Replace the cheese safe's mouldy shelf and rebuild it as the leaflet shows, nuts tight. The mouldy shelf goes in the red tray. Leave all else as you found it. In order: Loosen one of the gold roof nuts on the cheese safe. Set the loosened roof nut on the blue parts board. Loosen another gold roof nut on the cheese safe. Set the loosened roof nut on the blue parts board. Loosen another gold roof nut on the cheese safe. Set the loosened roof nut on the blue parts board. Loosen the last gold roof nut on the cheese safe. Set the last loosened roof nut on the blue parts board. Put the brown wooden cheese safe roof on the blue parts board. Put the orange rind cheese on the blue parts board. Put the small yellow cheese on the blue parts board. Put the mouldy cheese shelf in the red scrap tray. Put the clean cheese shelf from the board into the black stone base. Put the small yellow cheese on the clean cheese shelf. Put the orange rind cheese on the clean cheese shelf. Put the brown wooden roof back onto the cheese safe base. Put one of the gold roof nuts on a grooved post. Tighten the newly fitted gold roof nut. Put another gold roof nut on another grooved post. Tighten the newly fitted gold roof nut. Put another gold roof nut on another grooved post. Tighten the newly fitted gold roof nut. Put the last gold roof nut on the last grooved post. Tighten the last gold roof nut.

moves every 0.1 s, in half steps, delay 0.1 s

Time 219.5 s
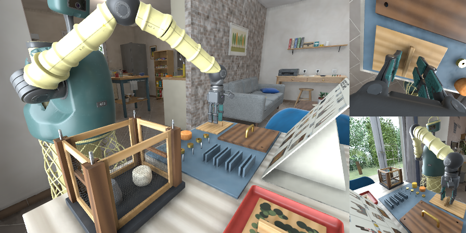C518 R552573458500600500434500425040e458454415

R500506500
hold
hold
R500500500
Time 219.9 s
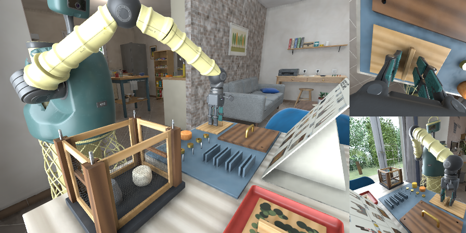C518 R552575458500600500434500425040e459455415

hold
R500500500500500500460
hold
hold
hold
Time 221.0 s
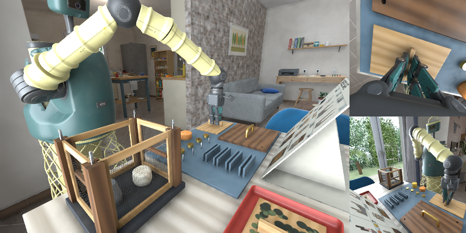C518 R552573458500600500434500425009e458454415

R489416485
R477412472e461446472
R465422451e453444453
R455438434e448448445
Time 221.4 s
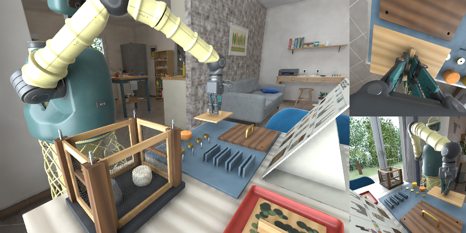C518 R548555452500600500434500425009e449442409

R447450424e443450441
R444456422e440454440
R444458422e440458440
R445458421e439462442
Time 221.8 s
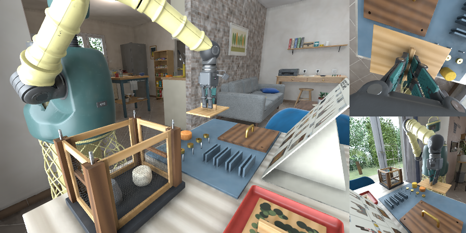C518 R536545436501600501434501425009e436432396

R444458419498500501500e435464443
R444458419e434468445
R445458421e434470445
R445458421e432472446
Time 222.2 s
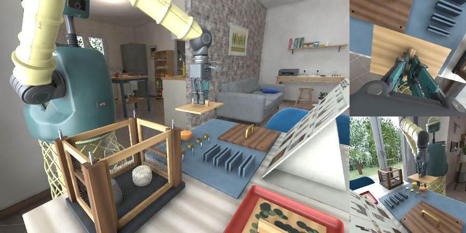C518 R524536418501600500434501425009e421424383

R444460419e429476448
R444460419e427480449
R443460420e427484449
R442466418e428488451
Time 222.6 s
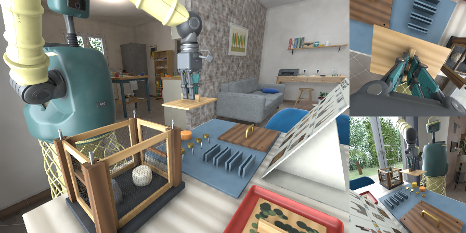C518 R511528401501600500434501425009e405419372

R443472417e429492453
R442478415e429496453
R441486414e429500453
R440492412e430504455
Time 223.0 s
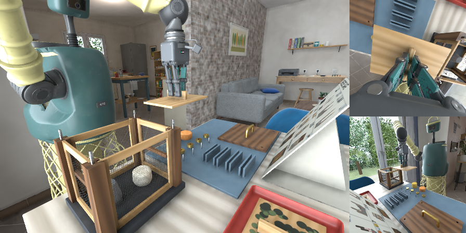C518 R498523382501600500434501425009e389418361

R440496412e430508455
R439498413e430510455
R440498415e432512458
R440500415e432514461
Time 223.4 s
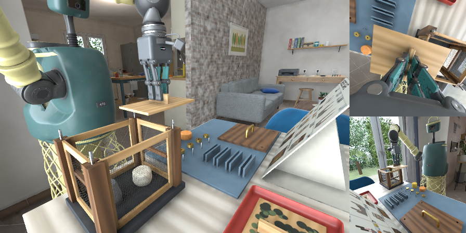C518 R486523366501600500434501425009e377420353

R441498414e432516463
R441500414e433520464
R443504417e437522467
R449514428e448522470
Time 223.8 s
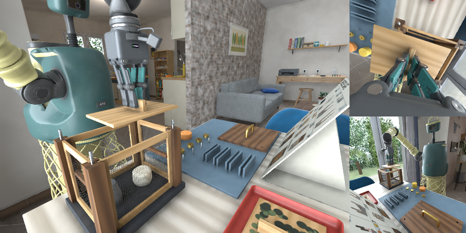C518 R472523345501600501434501425009e358425343

R470530455e475518477
R488542484
R499530498
hold
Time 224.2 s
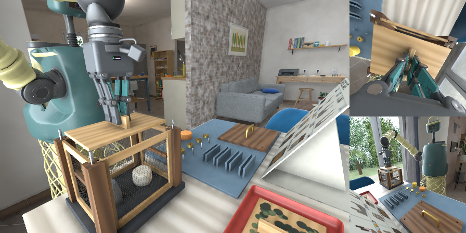C518 R467530339500600500434500425009e355428339

hold
hold
R503500501
hold
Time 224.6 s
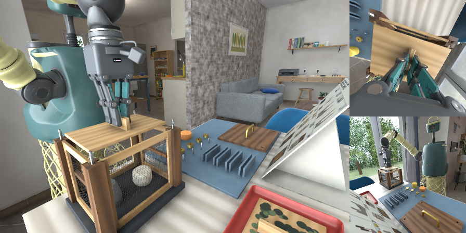C518 R468530339500600500434500425009e355428339

hold
hold
hold
R500508500
R501518502500498500500
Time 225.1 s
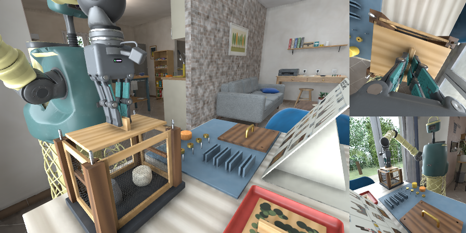C518 R468531339500600500434500425009e355428339

R501520502
R501518502
R499510503
hold
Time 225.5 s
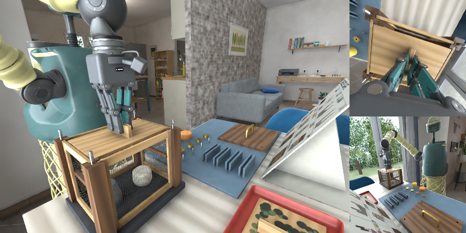C518 R468535339500600500434500425009e357429339

R500498500
hold
R500502500
R500518500
R501536502e510514490
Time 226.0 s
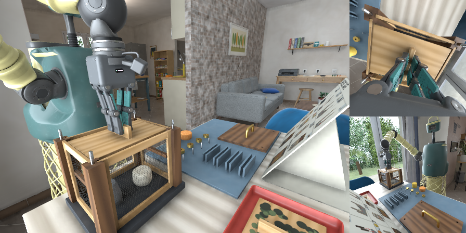C518 R468535339500600500434500425009e357429338

R501546502e514516488
R500546500e515514489
R500542500
R501536502
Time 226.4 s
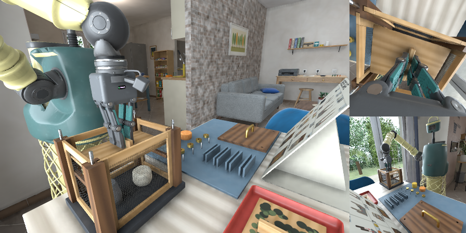C518 R468545339500600500434500425009e361432336

R499526503
R498518501
R500508500
hold
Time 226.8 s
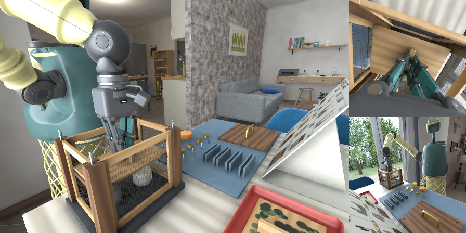C518 R467551339500600500434500425009e363433335

hold
hold
R499500503500500500540
R501500502500500500540
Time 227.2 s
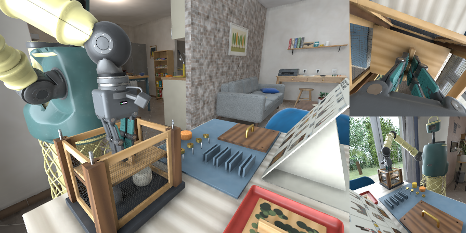C518 R468551339500600500434500425016e363433335

R500500500500500500540
R500498500500500500528
hold
hold
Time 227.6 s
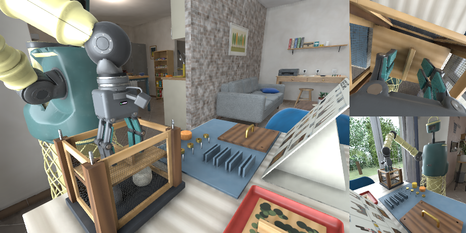C518 R468551339500600500434500425066e363433335

R501484502
R498454501e480490505
R498422501e468484509
R499402503e466476517
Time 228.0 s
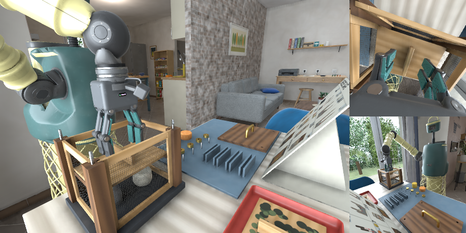C518 R468542339500600500434500425066e359431337

R506410515498494501500e477476520
R515438538498480501500
R523468556500470500500
R526490566501464502500
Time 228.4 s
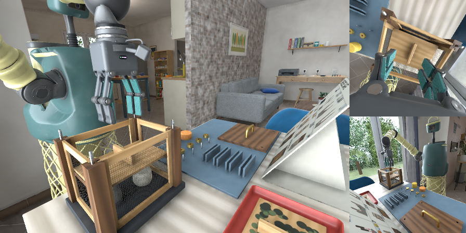C518 R470527346501600500445500417066e357427340

R527500567501462502500e534500503
R528500569500462500500e533504502
R526500570500462500500e535502505
R526500570500462500500e536502507
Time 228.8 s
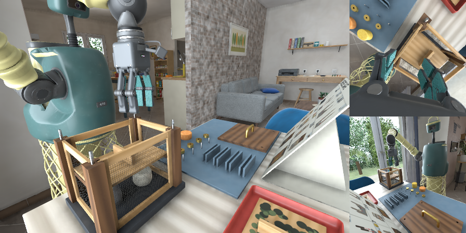C518 R476527361500600500471499404066e365427342

R527500567502464499500e538502506
R527504567502464499500e541502507
R525508564500462500500e542504508
R525512564500462500500e543508507
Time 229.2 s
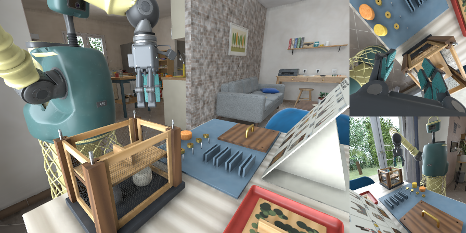C518 R482528375500600499500499400066e375427344

R523516561502464499500e542510506
R521524557503462501500e546514504
R522532554500462500500e548518503
R523538552500464500500
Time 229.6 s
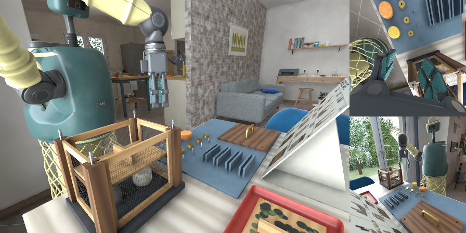C518 R488533388500600500528500404066e385430345

R519544549500462500500
R517550546502462499500
R517554546502462499500
R518556543500464500500e553532500
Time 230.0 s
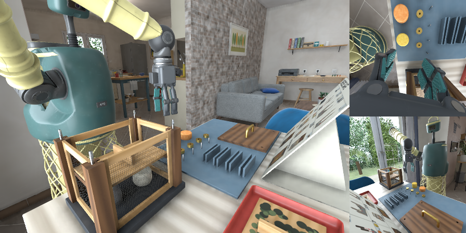C518 R492544399500600500555500416066e396434347

R518560543500464500500
R515564542502464499500
R512564532502472499500
R506562519500484500500e539530500
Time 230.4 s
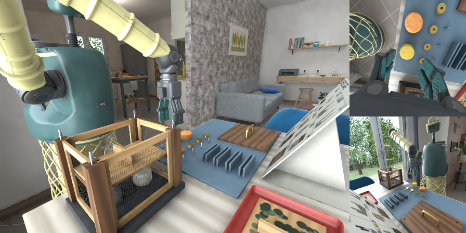C518 R495558407500600500574500433066e408441348

R504544507
R500520500
hold
hold
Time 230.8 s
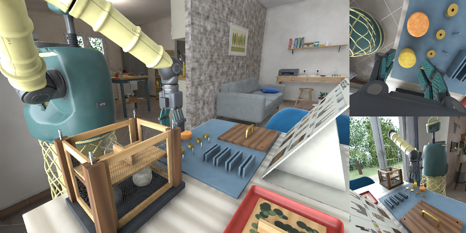C518 R495564408500600500576500434066e412444348

hold
hold
R498518501
R498536501
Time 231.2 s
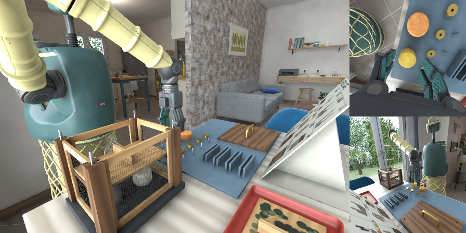C518 R495565408500600500575500434066e412445348

R500548500
R500546500e519522496
R497536499
R499526498
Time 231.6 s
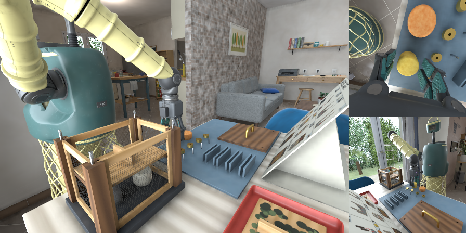C518 R495575408500600500575500434066e416449348

R501516502
R501508502
hold
hold
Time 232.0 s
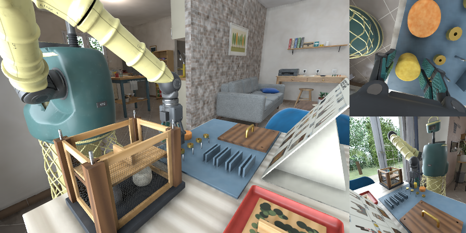C518 R495577408500600500575500434066e417450348

hold
hold
R500500500500500500477
hold
hold
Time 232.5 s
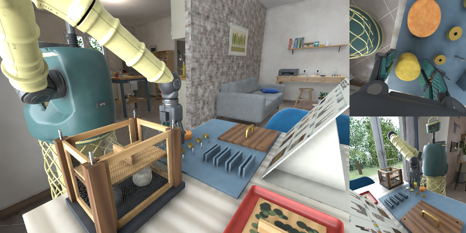C518 R495577408500600500575500434052e417450348

hold
hold
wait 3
R498470501
R497438499
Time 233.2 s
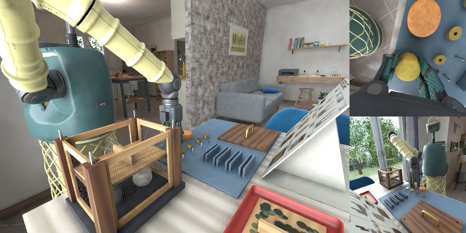C518 R495577408500600500575500434047e417450348

R496414493e455470489
R492404482e443472482
R486404467e434470478
R481404458e429472476
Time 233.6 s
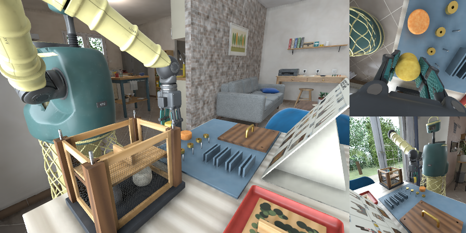C518 R494558405500600500575500434047e404441345

R479408455e430478478
R478410450e428480479
R474416443e427486477
R469426435e425494474
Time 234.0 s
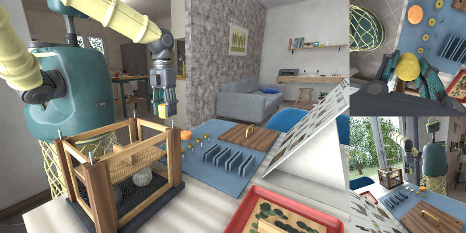C518 R489538394501600500576500434047e388437339

R464442421e424504468
R461458412e424512463
R460476406e425520462
R459490404e428526463
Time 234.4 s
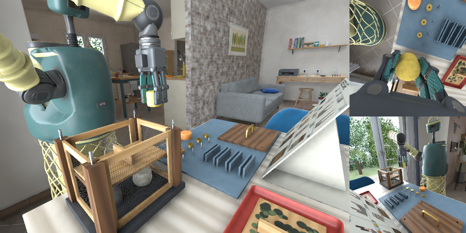C518 R481526377501600501576500435047e370440331

R458498402e429530465
R456500403e430532466
R455500401e434534469
R458500402e436534472
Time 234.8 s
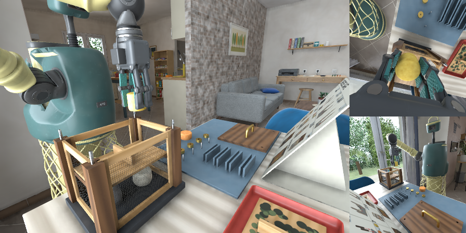C518 R471526356500600501576500435047e355447324

R459500404e439536475
R460500410e444534479
R465500423e454528485
R475500445e469520490
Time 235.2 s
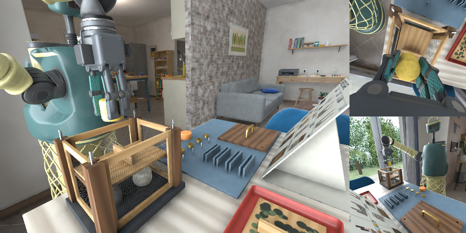C518 R463526338500600501576500435047e345453320

R488498470
hold
hold
hold
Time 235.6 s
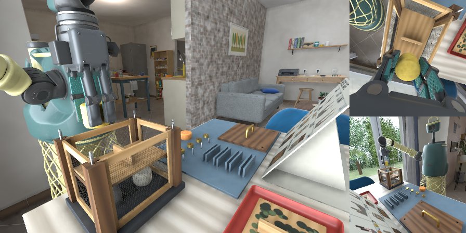C518 R460526330500600501576500435047e340456318

hold
hold
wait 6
R502498503
hold
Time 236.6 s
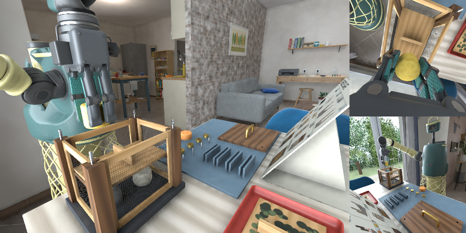C518 R460526330500600500576500435047e341456319

hold
hold
R501526502
R501554502
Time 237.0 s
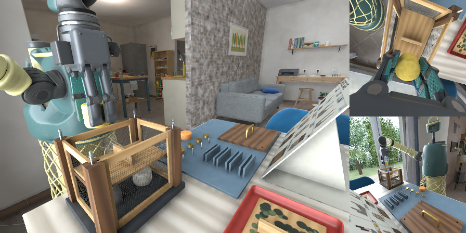C518 R460528330500600500576500435047e341456318

R501576502e508524486
R501584502e509530483
R500576500e508526486
R500560500e508520491
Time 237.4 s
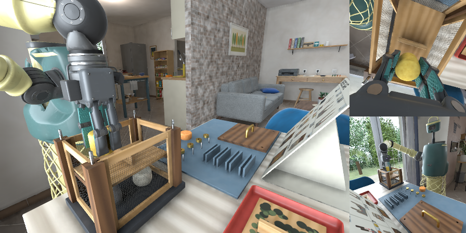C518 R460545330500600500576501434047e344461315

R499538503
R499524503
R501510502
hold
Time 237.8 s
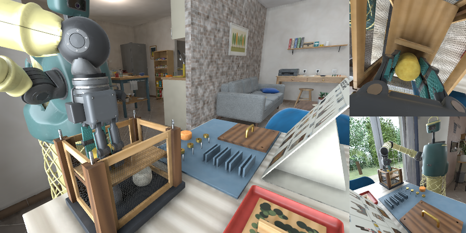C518 R460552330500600500576500435047e344463315

R500500500
hold
R500500500500500500525
hold
hold
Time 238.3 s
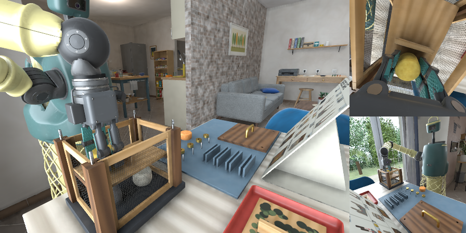C518 R460552330500600500576500434047e345463315

hold
R499494503
R499470503
R499440503
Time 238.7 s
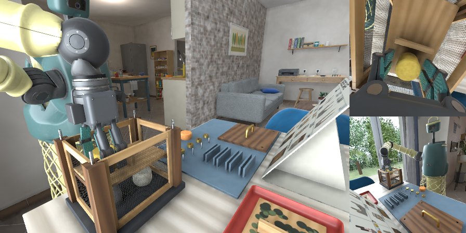C518 R460551330500600500576500435072e344462315

R499412503e485476511
R502400508e489474513
R515420531
R531448558
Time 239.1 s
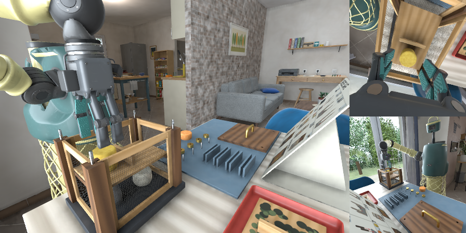C518 R460532332501600501576500434072e343456318

R544474581
R548492592e567462524
R551500597e572468526
R551502597e574468529
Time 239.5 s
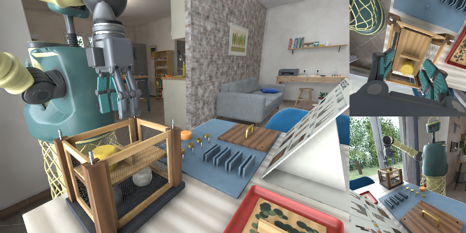C518 R468527347500600500576500435072e352449322

R551502597e574468533
R551502597e575470535
R552506599e577474539
R551514597e580478539
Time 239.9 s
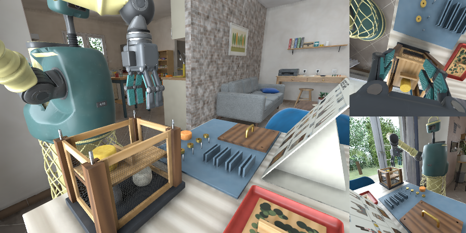C518 R481527370500600500576500434072e374440332

R550524596e581484541
R548534592e581490541
R546546589e583498540
R545552583e583502540
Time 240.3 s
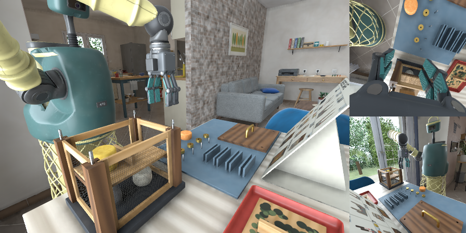C518 R491532389499600500576500434072e388437340

R544558581e583508540
R542562582e585512544
R542564582e583516545
R543564579e582520547
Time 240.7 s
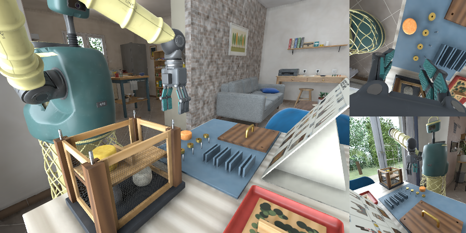C518 R500544406499600500575500434072e407438349

R541566576e578524548
R536568567e573528543
R522564543e553526527
R509556516e532522512
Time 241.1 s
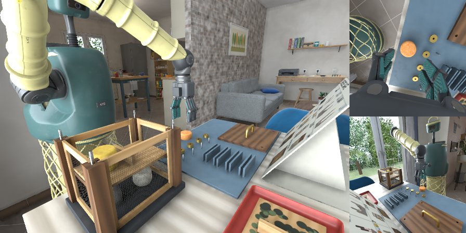C518 R510560424499600500576500434072e427445361

R502534503
hold
R500500500
hold
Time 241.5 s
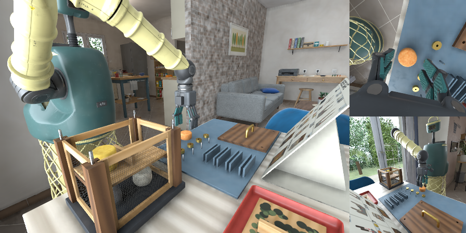C518 R510566425500600500575500434072e429446362

hold
hold
hold
R500524500
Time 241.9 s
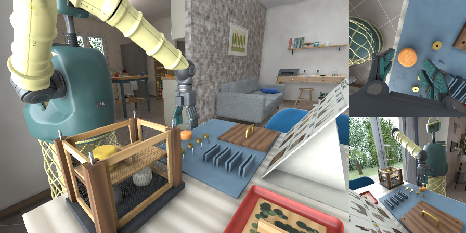C518 R510566425500600500575500434072e429446362

R499548498
R500552500
R500540500e515522498
R498522501
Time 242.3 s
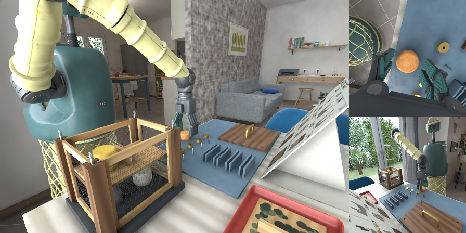C518 R510575425500600500575500434072e432449363

R500510500
hold
hold
hold
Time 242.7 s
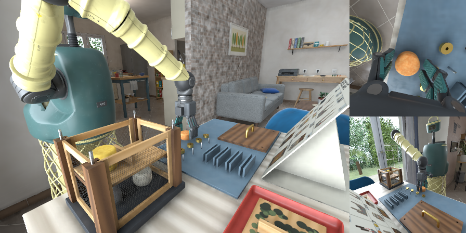C518 R510577425500600500575500434072e433451362

R498500501500500500477
hold
hold
hold
hold
